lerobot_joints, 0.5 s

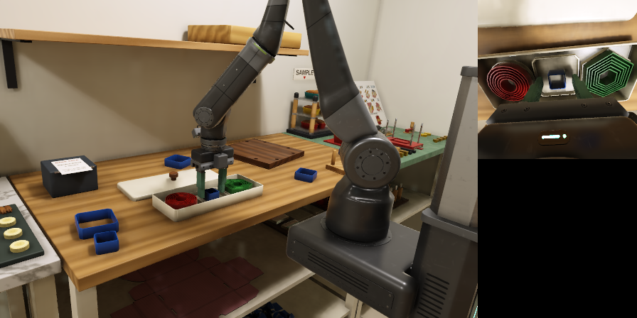R joints -38 35 108 0 37 38, 401 182 891, 0 0 -100, -1 -100 0, 58. Torso joints 471. Base. Camera -310 741 1270, 70 -65 -30, -66 -75 6
{"j1.pos": -37.8, "j2.pos": 34.7, "j3.pos": 108.5, "j4.pos": -0.2, "j5.pos": 36.8, "j6.pos": 38.3, "grip.pos": 53, "t1.pos": 471.0, "forward.pos": 0.0, "left.pos": 0.0, "turn_left.pos": 0.0}

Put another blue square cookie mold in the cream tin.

{"j1.pos": -39.5, "j2.pos": 30.4, "j3.pos": 106.7, "j4.pos": -0.2, "j5.pos": 42.9, "j6.pos": 40.1, "grip.pos": 53, "t1.pos": 471.0, "forward.pos": 0.0, "left.pos": 0.2, "turn_left.pos": 0.0}
